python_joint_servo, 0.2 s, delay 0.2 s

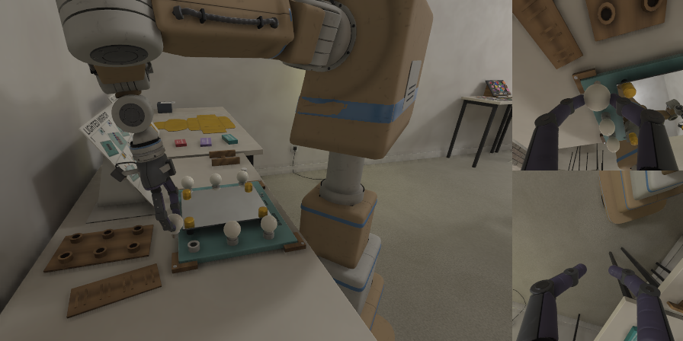R joints 124 70 -125 141 -79 3 87, 241 -379 172, 0 -1 -100, 33 95 0, 31, tips 0 -24 146, 0 24 147. L joints 104 77 -122 116 -74 5 -105, 235 430 100, -16 -12 -98, 61 -79 0, 30, tips 0 23 146, 0 -23 146. Torso joints 548. Base. Camera -188 734 425, 52 -76 -39, -82 -57 1
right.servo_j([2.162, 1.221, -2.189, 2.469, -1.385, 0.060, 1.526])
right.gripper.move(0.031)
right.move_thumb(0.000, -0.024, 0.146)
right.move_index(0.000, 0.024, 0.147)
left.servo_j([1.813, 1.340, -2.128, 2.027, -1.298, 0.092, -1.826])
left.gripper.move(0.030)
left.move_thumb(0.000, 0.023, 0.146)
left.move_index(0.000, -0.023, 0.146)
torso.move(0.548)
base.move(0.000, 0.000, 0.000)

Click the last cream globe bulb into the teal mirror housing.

left.servo_j([1.789, 1.308, -2.122, 2.188, -1.323, 0.042, -1.937])
left.gripper.move(0.015)
left.move_thumb(0.000, -0.001, 0.136)
left.move_index(0.000, 0.011, 0.131)
